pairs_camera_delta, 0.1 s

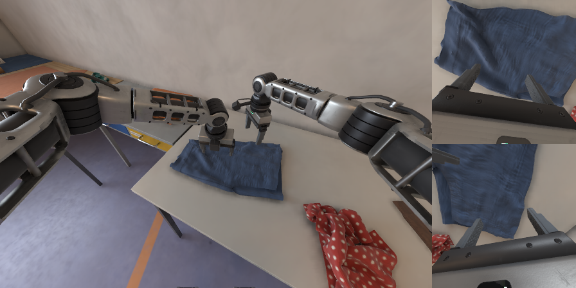R 154 -44 620, 0 70 72, -26 -69 67, 94. L 5 27 578, 3 53 84, 99 12 -12, 96. Base. Head 0 46. Camera 1346, 0 -70 -72

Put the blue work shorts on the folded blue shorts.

R: position x=-5 y=-1 z=+3 rotation rx=+0.0 ry=-6.1 rz=-6.3 | L: position x=+9 y=+7 z=-7 rotation rx=-1.9 ry=+0.7 rz=+1.5 | base forward=+0 left=+0 turn_left=+0.0
